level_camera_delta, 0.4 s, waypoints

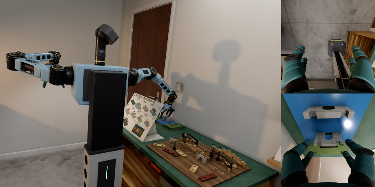R 264 499 1721, -20 93 29, -83 -1 -55, 84, tips 18 -50 131, 19 51 131, -19 48 131, -19 -48 131. L -629 258 1421, 0 100 0, 86 0 51, 112, tips 19 66 131, 19 -66 131, -19 -66 131, -19 66 131. Base. Camera 567, 2 18 98, 100 -9 0

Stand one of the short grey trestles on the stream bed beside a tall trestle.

R500466501500500500498t500500500i500499500m500501500r500500500 L500500500 B500500500
